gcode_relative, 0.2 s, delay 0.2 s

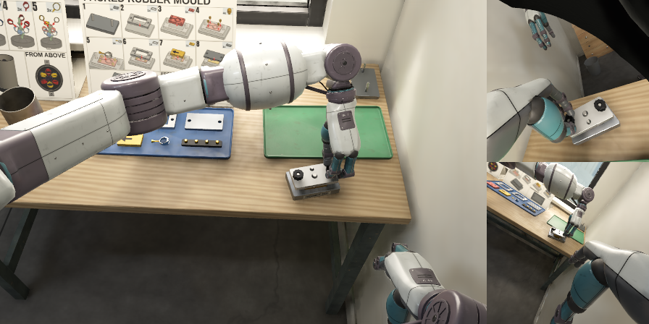R 738 199 176, 0 0 -100, 14 99 0, 119, tips 21 -14 152, 30 130 154, 6 130 155. L 723 575 66, -1 0 -100, -24 97 0, 11, tips 25 -42 153, 35 -75 155, 8 -72 153. Base. Camera 475 -55 916, 3 61 -79, 100 -4 1

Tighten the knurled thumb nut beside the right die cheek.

T2 G91 G1 X0.9 Y-0.6 Z0.1 A-0.1 B-0.3 C-7.7 S0.0
